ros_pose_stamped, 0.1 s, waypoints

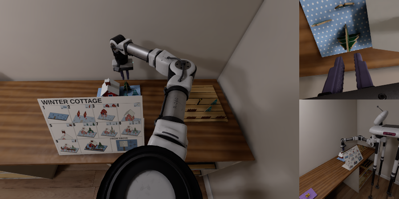R 835 150 120, 1 0 -100, -10 99 0, 18. Base. Head 0 53. Camera 244 0 664, 61 0 -80, 0 -100 0
pose: {position: {x: 0.8354, y: 0.1501, z: 0.1198}, orientation: {x: -0.052, y: 0.999, z: 0.000, w: 0.006}}
gripper: {position: 0.0182}
base: {forward: 0.0000, left: 0.0000, turn_left: 0.000}
head: {pan: -0.001, tilt: 0.920}

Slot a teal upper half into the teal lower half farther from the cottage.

pose: {position: {x: 0.8254, y: 0.1418, z: 0.1389}, orientation: {x: -0.054, y: 0.999, z: 0.000, w: 0.005}}
base: {forward: 0.0000, left: 0.0004, turn_left: 0.000}
head: {pan: -0.001, tilt: 0.909}
